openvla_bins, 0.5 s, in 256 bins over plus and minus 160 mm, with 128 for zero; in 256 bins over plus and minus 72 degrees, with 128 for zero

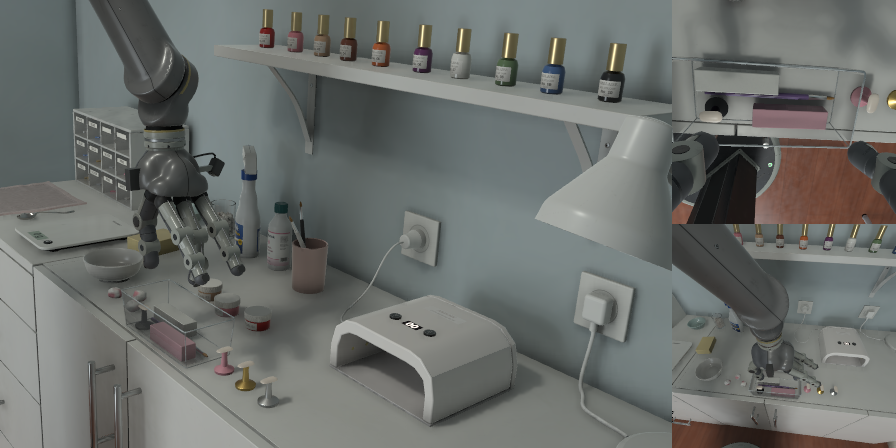R -249 59 1162, 1 97 22, 69 16 -71, 100, tips 0 -63 176, 30 125 157, 0 60 178, -30 125 157. Camera 543, 6 -96 -29

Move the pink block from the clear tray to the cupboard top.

128 129 127 128 130 129 167 128 128 128 128 128 128 128 128 128 128 128 128
